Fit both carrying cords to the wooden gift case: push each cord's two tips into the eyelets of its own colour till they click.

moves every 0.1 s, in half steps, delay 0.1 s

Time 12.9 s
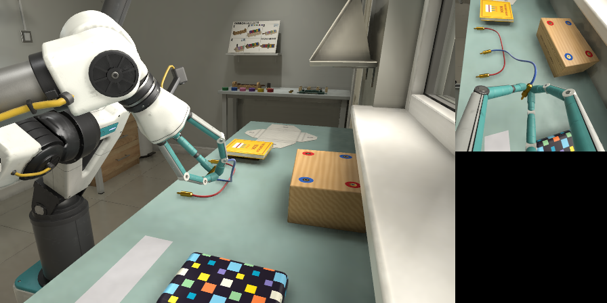C518 R495556385547574548559514421005t500483698i504502699m496502699e389531309

R521486505511480456500
R522488504510480454500
R523488506510482454500
R523490506508484455500
R521490505507488458500
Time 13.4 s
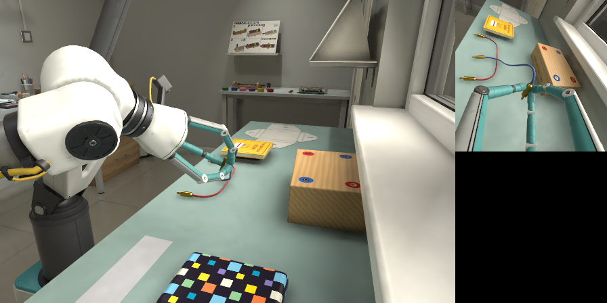C518 R502552387560551561573496431005t500483698i504502699m496502699e380544309

R519492506506490463500
R514494506505492470500
R512494505504494478500
R506496503502496486500
hold
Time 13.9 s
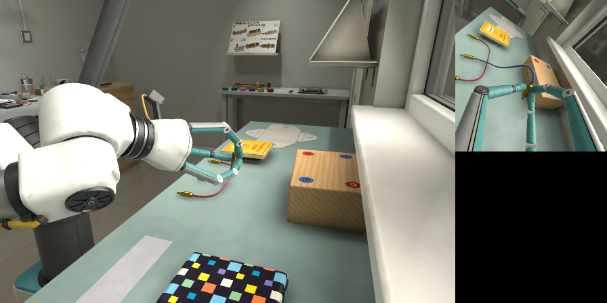C518 R505550387566537566575483435005t500483698i504502699m496502699e377549309

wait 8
R498496501
hold
hold
R500496500502502499500
hold
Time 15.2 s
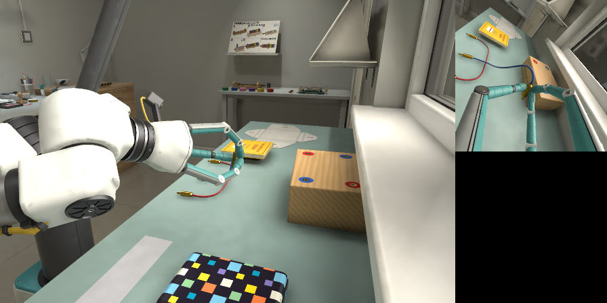C518 R505550387566536566574482436005t500483698i504502699m496502699e377549309

R500496500
hold
R501496502
R501494502
hold
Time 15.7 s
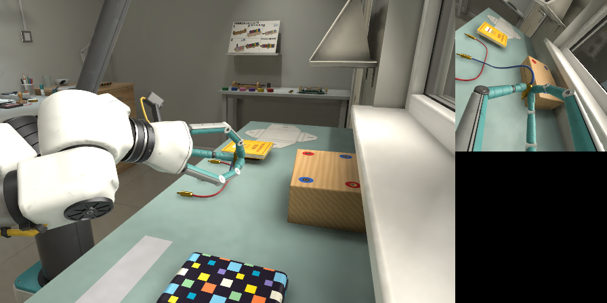C518 R506550387566535566574483435005t500483698i504502699m496502699e377549309

R501494502502500499500
Re497506499
R501496502e497506499
R501496502e497504499
R501494502e500502500
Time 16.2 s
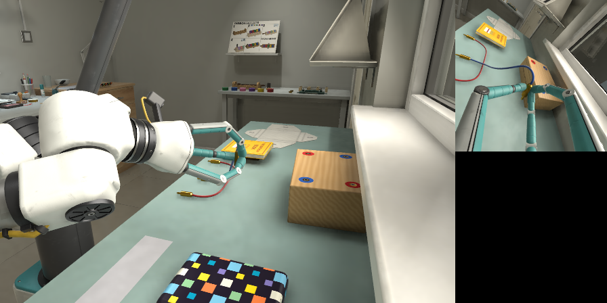C518 R506550386567534566574483435005t500483698i504502699m496502699e377549309

R501494502502502499500e500500500
R501494502e500500500
R502494504e500500500
R502494504e502498499
R503494505e504498500
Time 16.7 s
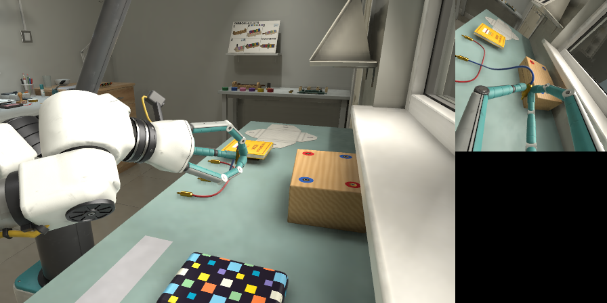C518 R507549386567534566573483434005t500483698i504502699m496502699e377549309

R503494505500498500500e503496501
Re504498500
R503496505e503496501
R503496505502500499500e502498499
R503494505e504496500
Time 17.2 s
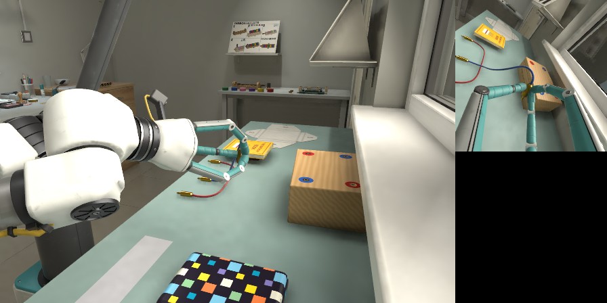C518 R508549387567534567574483435005t500483698i504502699m496502699e378548309

R503494505e504496500
R503494505e506496499
R502496508e506494499
R502496508500498500500e519532497
R502496508e512510496
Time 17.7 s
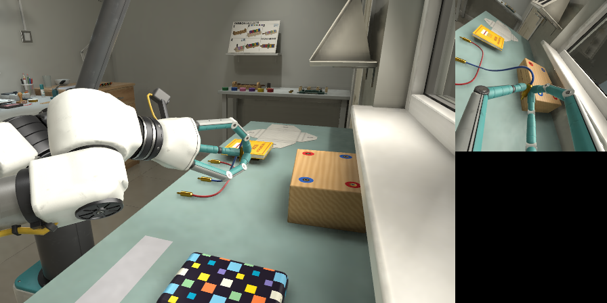C518 R509548388567533567574484434005t500483698i504502699m496502699e379547309

R503494505498498501500e512512496
R503494505e512510496
R503492505e512508496
R504492507e510504497
Re510502497
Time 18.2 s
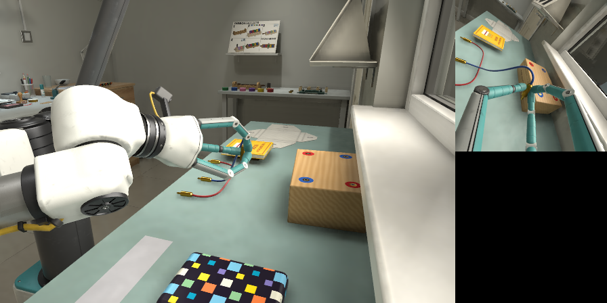C518 R509548388566534567574484435005t500483698i504502699m496502699e381547308

R503494505e505498497
R501494506497500499500
R503496505e505496497
Re504496498
R502496504e504496498
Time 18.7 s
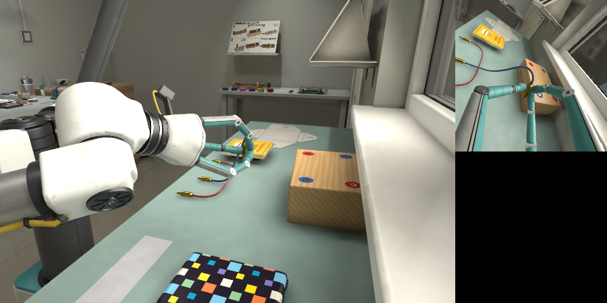C518 R510547389566534567574483436005t500483698i504502699m496502699e382547308

R501496502498500501500e504496498
Re504494500
R501496502
Re503494501
R501496502
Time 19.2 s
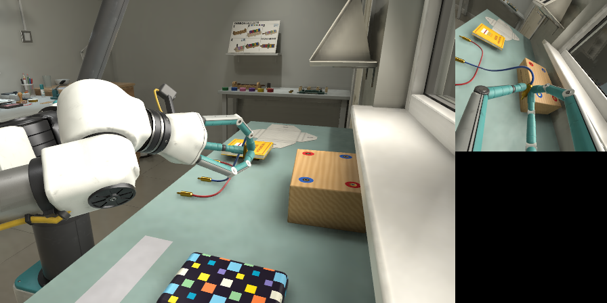C518 R511547389566535567575483436005t500483698i504502699m496502699e383546308

R499494503497500499500
Re503494501
R499496503
hold
hold
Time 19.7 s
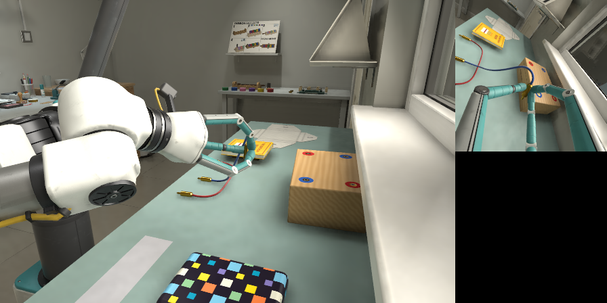C518 R511547389566536567575482436005t500483698i504502699m496502699e383545308

R499498503e506514499
hold
hold
hold
hold
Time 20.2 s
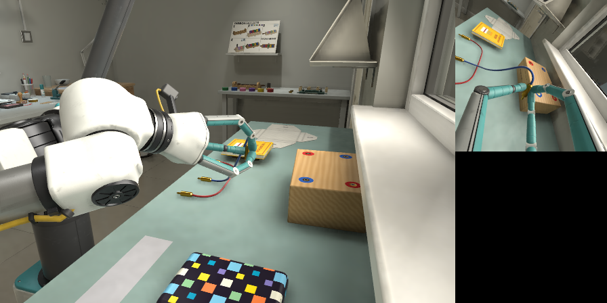C518 R511547389566536566575482436005t500483698i504502699m496502699e384547308

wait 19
Re498490501
Re498490501
hold
hold
hold
hold
hold
hold
R519494510500506500500
R541492517498510501500
R567490528498516501500
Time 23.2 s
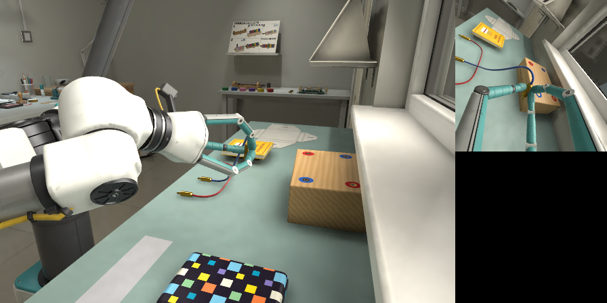C518 R512547389567536566574482435005t500483698i504502699m496502699e386546308

R585488532498520501500
R594486537499524498500
R596486538499526498500
R589486537499524498500m518489491
R579488531498520501500
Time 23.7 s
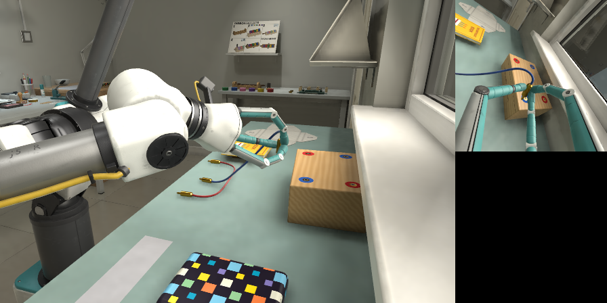C518 R529545393574536556565482426005t500483698i504502699m496502699e400538308

R562490524498516501500e563462517
R546490519499514498500
R527494513
hold
hold
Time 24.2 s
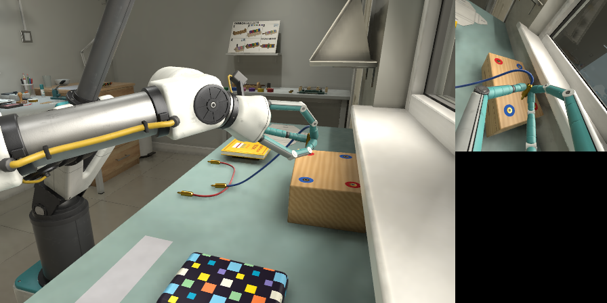C518 R543544397580536547556481419005t500483698i504502699m496502699e413529311

hold
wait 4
R496498505
hold
hold
hold
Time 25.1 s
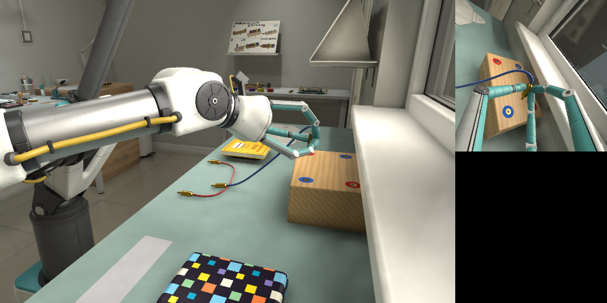C518 R543544397581536547555481419005t500483698i504502699m496502699e413529311

hold
R499498503
R500500504e503502501
Re501494502
R500500504e497484504
Re494478505
R499500503e492472506
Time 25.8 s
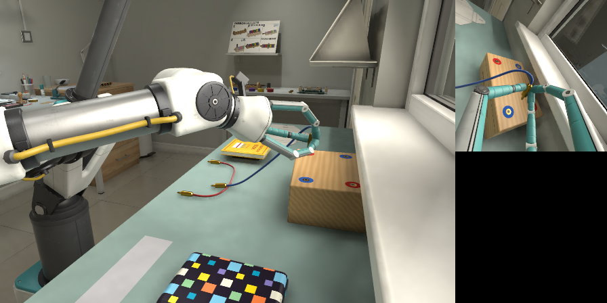C518 R543544397581536547555481419005t500483698i504502699m496502699e413526311

Re493466508
Re493466508
R499502503e493468508
Re493468508
R496494505e493470508
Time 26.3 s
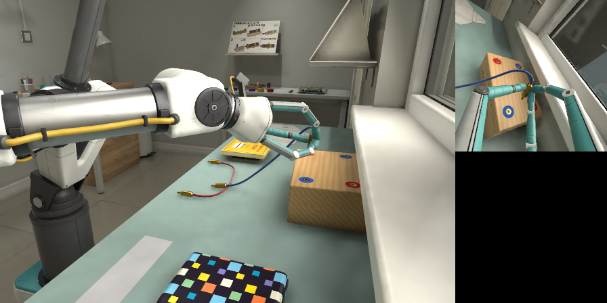C518 R543544397581536547556481419005t500483698i504502699m496502699e411520313

Re495474507
R499498503
R497496504e497490504
R497496504
R497494504
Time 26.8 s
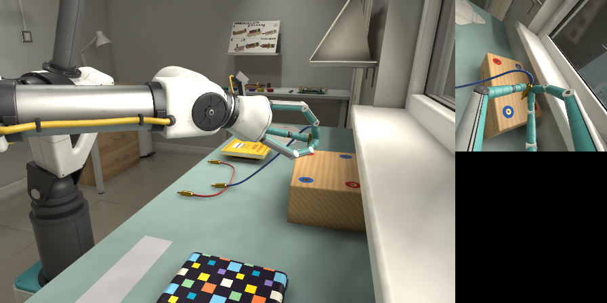C518 R543544397581536547556481419005t500483698i504502699m496502699e410513314

hold
hold
hold
hold
hold
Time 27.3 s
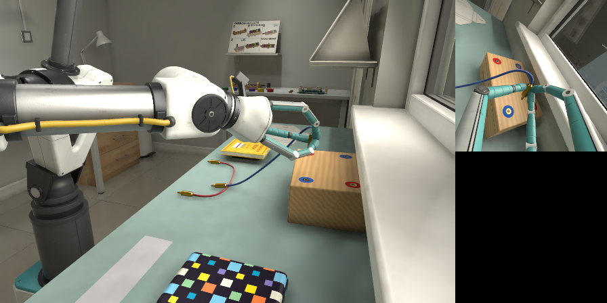C518 R543544397581536547555481419005t500483698i504502699m496502699e410513315

hold
R496496502
R495496498 B500502501
R494496492 B500503502
R492498489 B500505503
R491496482500502500500 B501506503
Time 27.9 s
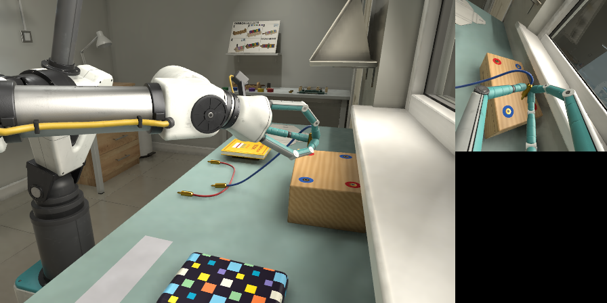C518 R543544397580536547556481419005t500483698i504502699m496502699e410514315

R488498477 B501508504
R485496472500504500500 B501509505
R482498466 B500510506
R481496460 B500511506
R480498454500504500500 B501512506
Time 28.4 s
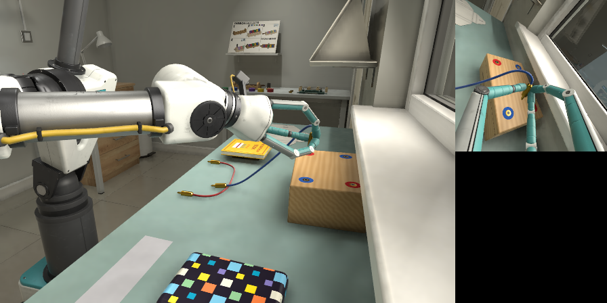C518 R543544398581536547556481419005t500483698i504502699m496502699e408516318

R479496450 B501513507
R477496447500504500500 B501514508
R475496443498504501500 B501515509
R476496441500504500500 B501515509
R477498438500506500500 B501516509
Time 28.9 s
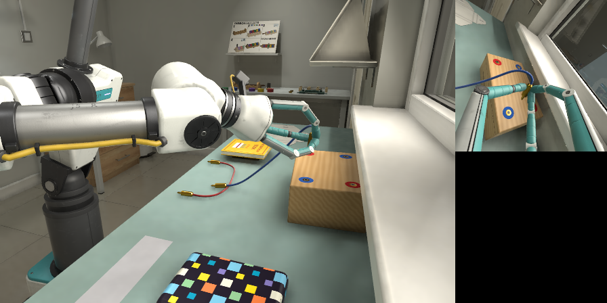C518 R543544398580536547556481419005t500483698i504502699m496502699e405521325

R472496433 B501517509
R471496432500506500500 B501517509
R471496432 B501517510
R470496430500506500500 B501518510
R472498429500506500500 B501518510
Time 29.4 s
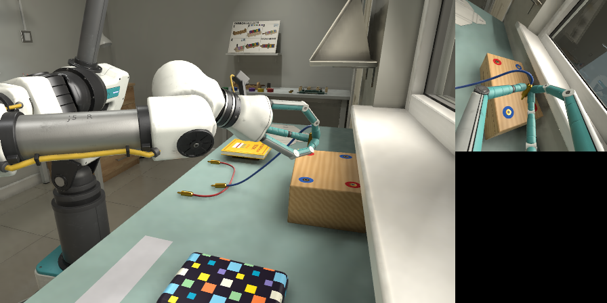C518 R543544397580536547556482419005t500483698i504502699m496502699e401525333

R473496431 B501518510
R473496431500506500500 B501517510
R472496429 B501517509
R471496432499506498500 B501517509
R472496433 B501517509
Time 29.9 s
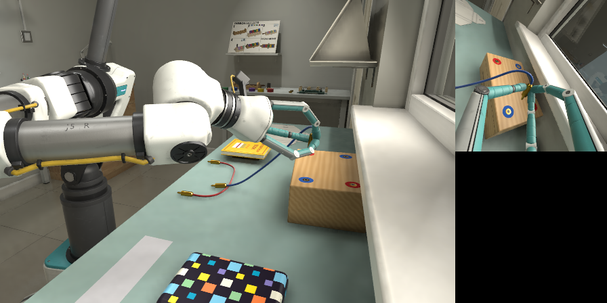C518 R543544397581536547556482419005t500483698i504502699m496502699e397528342

R474496437498504501500 B500516509
R475496439498504501500 B500515509
R476496441500506500500 B501514508
R478498446 B501513507
R480498449500504500500 B501512507
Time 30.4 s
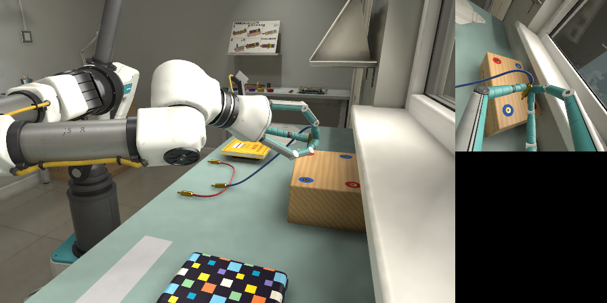C518 R543544396581536547555481419005t500483698i504502699m496502699e395530351

R480494454 B501511507
R482496457500504500500 B501510506
R483496464 B500509505
R486496469 B500508504
R488496472500502500500 B500507503
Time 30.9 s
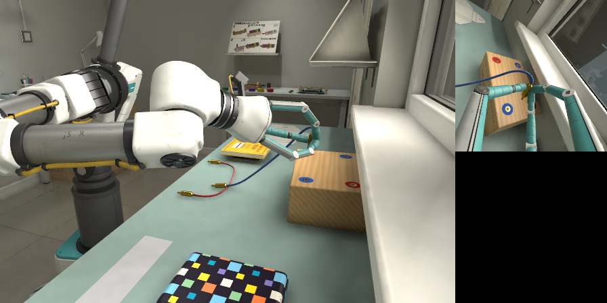C518 R542544396581536547555481419005t500483698i504502699m496502699e395532357

R492498480 B501505503
R491496487 B501503502
R494496492 B500502501
hold
hold
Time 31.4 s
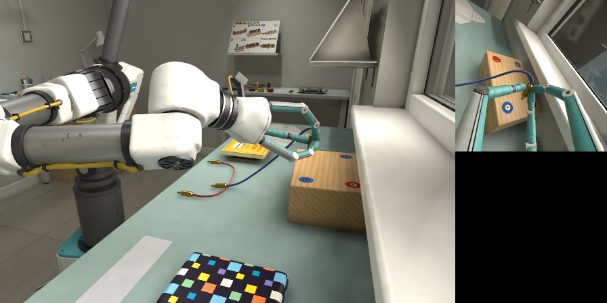C518 R542544395581536547555481419005t500483698i504502699m496502699e394533359

hold
hold
hold
R498506505500502500500
R500518509
R500532513500504500500
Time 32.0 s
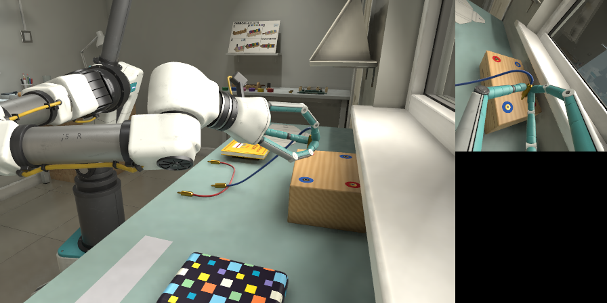C518 R542545395581536546555482418005t500483698i504502699m496502699e394533359

R502538517500504500500e499510503
R502540517500506500500e501512502
R501534515e501514502
R502526512499504498500
R498518510
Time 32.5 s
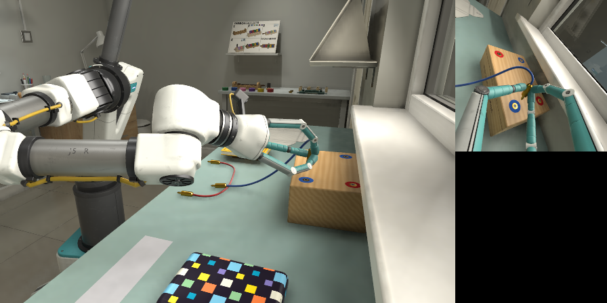C518 R543553397582536544553482417005t500483698i504502699m496502699e394534359

R499510507
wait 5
R499494503
hold
hold
R496500500
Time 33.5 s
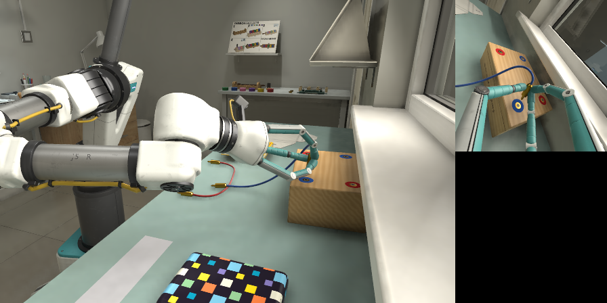C518 R543555398583536543552481417005t500483698i504502699m496502699e394535359

R492506497
R491512496
R493512495
R494512497
R495510496501500502500
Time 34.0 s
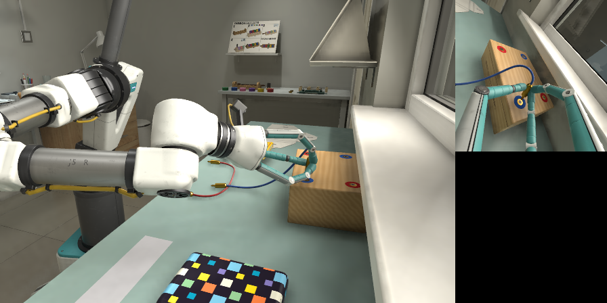C518 R542557397583536543552481417005t500483698i504502699m496502699e392536359

R495504498501502506500
R496500497504502512500
R496496497505502513500
R495494496506502515500
R495496496507502517500
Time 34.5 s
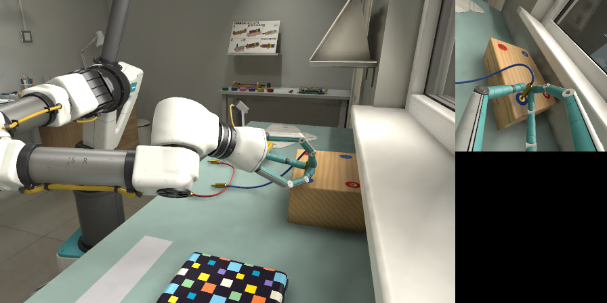C518 R542558396581540543552487416005t500483698i504502698m496502699e393535359

R495496496507504517500
R495498494507504517500
R493498495507504517500
R493500495507504517500
R494502497504504516500
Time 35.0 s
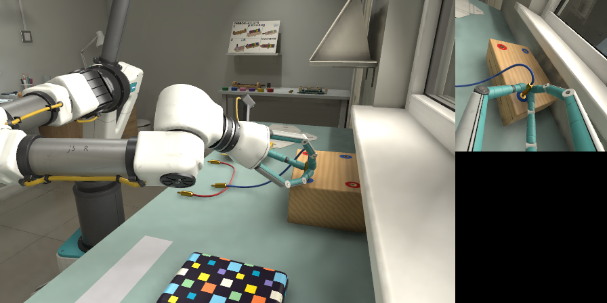C518 R541559394577546544551496414005t500483698i504502699m496502699e395534359

R496502497504502512500
R497504499
hold
hold
hold
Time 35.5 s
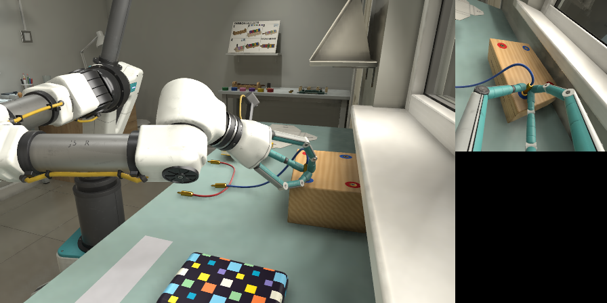C518 R540560393575550544550502413004t500483698i504502699m497502699e397533359

R497500506t500510497i486492494m513492494
R496498509496500502500t500503499i495497498m505497498
R497494511492500511500t500499500i501500500m499500500
R501488511486498521500t500499500i500501500m498500500
R504480512480498531500t500498500i500501499m498500500
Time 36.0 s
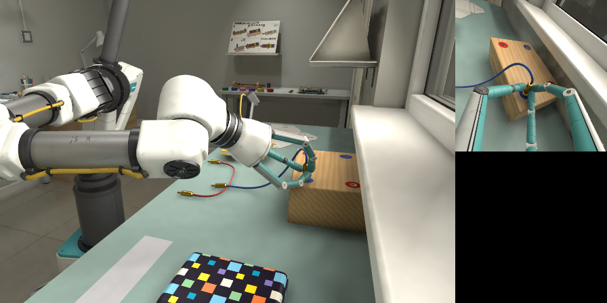C518 R540560394572555543550501413008t500482698i507504699m496503699e399532358

R506476512477500537500t500497500i501500499m498500500
R506474512474500541500t500494501i506503500m494502500
R506474511473502543500i512506501m487506500
R507476510473500543500t500498501m486507500
R507476510472500542500t500501500i505503500m493504500
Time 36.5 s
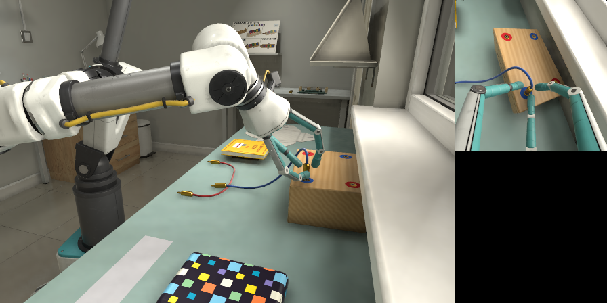C518 R540557395553578532550501413030t500476699i517510700m482510699e416522359

R508478511472500542500t500503500m499501500
R508478511472502542500t500503500m502499500e607436532
R508478511473502543500e609438540
R508480511475500542500
R508480511474500541500
